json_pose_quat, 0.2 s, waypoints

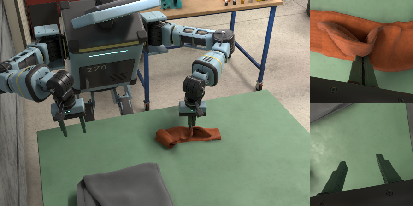R 573 -216 174, 2 11 -99, -15 -98 -11, 58. L 511 272 22, 1 0 -100, -29 -96 -1, 2. Base. Camera 1702 -267 1091, -77 24 -59, 30 95 0
{"right": {"position": [0.573, -0.216, 0.174], "rotation": [0.054, -0.996, 0.075, -0.007], "gripper": 0.058}, "left": {"position": [0.511, 0.272, 0.022], "rotation": [0.003, -0.989, 0.147, -0.003], "gripper": 0.002}, "base": [0.000, 0.000, 0.000]}

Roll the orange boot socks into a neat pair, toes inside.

{"right": {"rotation": [0.056, -0.996, 0.075, -0.005]}, "left": {"position": [0.512, 0.276, 0.021], "rotation": [0.003, -0.988, 0.152, -0.003], "gripper": 0.012}}
